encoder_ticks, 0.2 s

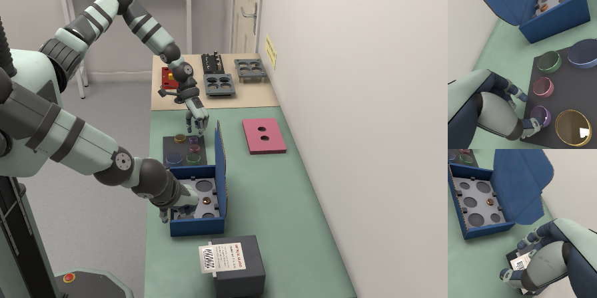R joints 148 19 6 107 -13 -28 -43, 487 -156 187, -20 5 -98, 67 73 -10, 22, tips 13 15 104, 13 63 105, 6 37 63, -9 34 55. L joints 148 65 -7 109 7 -19 -84, 425 348 43, -9 -15 -98, -81 58 -1, 18, tips 12 -18 104, 13 -60 105, 6 -37 63, -9 -33 56. Torso joints 799. Base. Camera 666 -789 878, -10 78 -61, 99 15 3
3732,2263,2112,3267,1900,1724,1554,22,13,15,104,13,63,105,6,37,63,-9,34,55,3734,2782,1972,3284,2124,1830,1088,18,12,-18,104,13,-60,105,6,-37,63,-9,-33,56,799,0,0,2048

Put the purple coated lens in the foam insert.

3732,2263,2112,3267,1900,1724,1554,22,13,15,104,13,62,105,6,37,63,-9,34,55,3696,2790,1985,3275,2109,1838,1076,23,12,-14,104,13,-63,105,5,-37,63,-9,-33,55,799,0,0,2048
